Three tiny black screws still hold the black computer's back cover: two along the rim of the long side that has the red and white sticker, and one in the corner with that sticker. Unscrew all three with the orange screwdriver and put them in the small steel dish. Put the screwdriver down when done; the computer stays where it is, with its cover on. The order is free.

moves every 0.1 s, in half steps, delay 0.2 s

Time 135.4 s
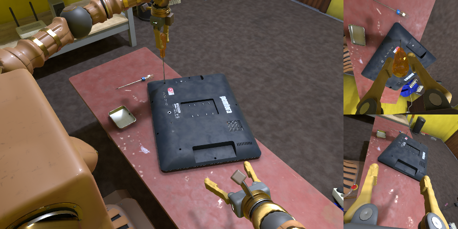C548 R535660337472547584593491537100e534570250 L490650476501600502535498594031e425602431

hold
L492506493498478499500
hold
hold
hold
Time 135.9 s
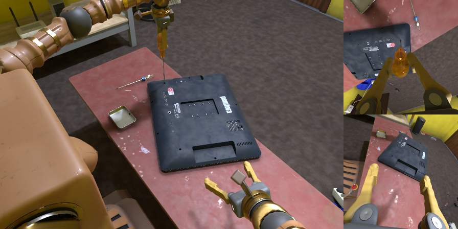C548 R535660337472547584593491537100e534570250 L490650476501600502471498596031e425602431

L493506489500500500500
hold
hold
hold
hold
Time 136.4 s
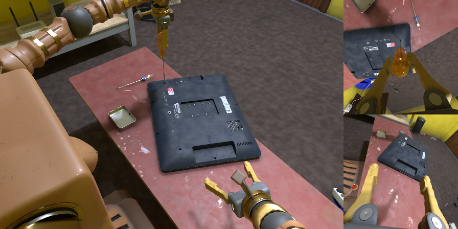C548 R535660337472547584593491537100e534570250 L490650476501600501470499595031e425602431

hold
L492500493
L491492495498508499500
L490492491500546500500
L491492489502590501500
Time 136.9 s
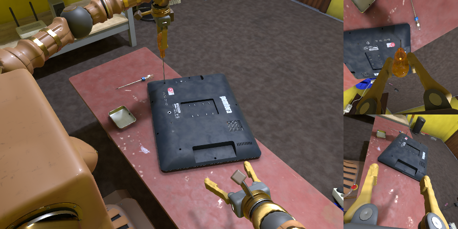C548 R535660337472547584593491537100e534570250 L490650476501600502470499595031e425602431

L492494491502626501500
L496496493501640502500
L496498493501644502500
L492498491502646501500
L492498491502646501500
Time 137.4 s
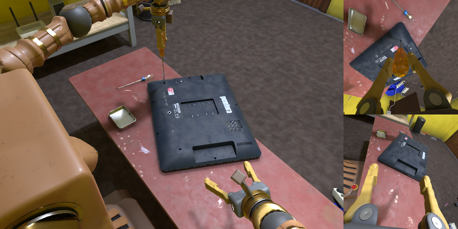C548 R535660337472547584593491537100e534570250 L490650476501600501529499596031e425601431

L492498491502648501500
L492498491502648501500
L492498493502648501500
L496498493501646502500
L498498493501646502500
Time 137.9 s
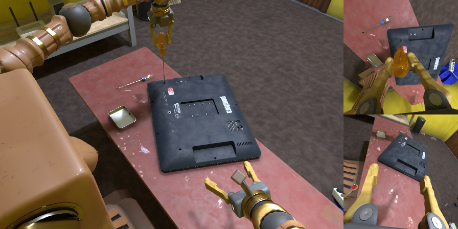C548 R535660337472547584593491537100e534570250 L490650476501600501597499524031e424600431

L496498493501646502500
L490498493502646501500
L491498495500648500500
L492498493500648500500
L497498491501648502500e544512478
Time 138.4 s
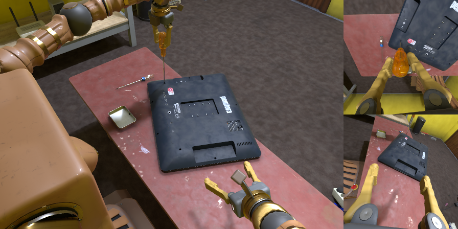C548 R535660337472547584593491537100e534570250 L490650476501600501570500428031e425599431

L492498491502646501500
L492498491502646501500
L490498491502646501500
L490498491502648501500
L494498492501648502500
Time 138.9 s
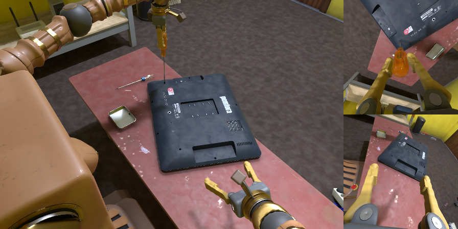C548 R535660337472547584593491537100e534571250 L490650476501600501483501401031e425600431

L496498493501648502500
L498498491501646502500
L492498493502646501500
L492498491502646501500
L492498491502648501500
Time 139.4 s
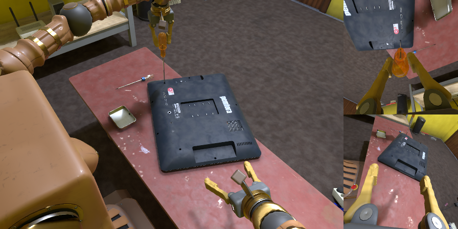C548 R535660337472547584593491537100e534571250 L490650476501600501403501475031e425599431

L492498491502640501500
L492498491502600501500
L492498493500556500500
hold
hold
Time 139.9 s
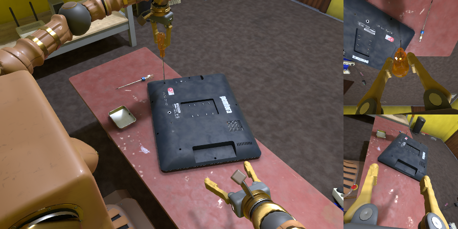C548 R535660337472547584593491537100e534571250 L490650476501600501426500567031e425599431

hold
hold
L493500494
hold
L493506494
L494510492
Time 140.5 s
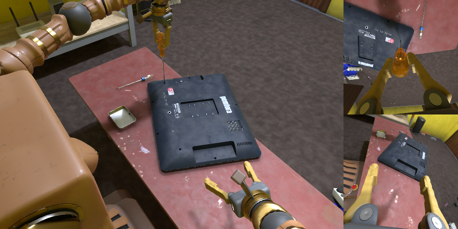C548 R535660337472547584593491537100e534571250 L490650476501600501432500573031e425599431

L492510491
L495506488502492501500
L495506490500454500500
L497506489500408500500
L492506491499374498500
